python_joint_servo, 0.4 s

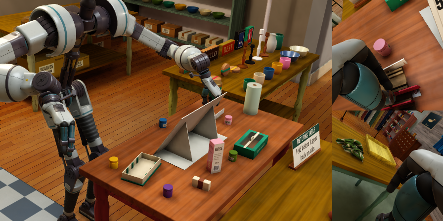R joints -12 77 32 121 34 -62 54, 614 -609 253, 27 -21 -94, 88 -35 33, 30, tips 21 23 153, 22 93 155, 8 54 93. L joints 32 59 -19 118 41 -83 42, 595 401 57, -19 2 -98, -97 -18 18, 0, tips 22 -46 153, 25 -70 155, 8 -54 93. Torso joints 508. Base. Camera 1599 -1420 1039, -52 73 -44, 80 60 6
right.servo_j([-0.202, 1.338, 0.558, 2.109, 0.589, -1.088, 0.941])
right.gripper.move(0.030)
right.move_thumb(0.021, 0.023, 0.153)
right.move_index(0.022, 0.093, 0.155)
right.move_middle(0.008, 0.054, 0.093)
left.servo_j([0.567, 1.022, -0.336, 2.051, 0.713, -1.457, 0.740])
left.gripper.move(0.000)
left.move_thumb(0.022, -0.046, 0.153)
left.move_index(0.025, -0.070, 0.155)
left.move_middle(0.008, -0.054, 0.093)
torso.move(0.508)
base.move(0.000, 0.000, 0.000)

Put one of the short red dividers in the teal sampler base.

right.move_thumb(0.021, 0.022, 0.153)
right.move_middle(0.009, 0.054, 0.093)
left.servo_j([0.550, 1.011, -0.346, 2.036, 0.689, -1.431, 0.740])
left.gripper.move(0.001)
left.move_index(0.024, -0.070, 0.155)
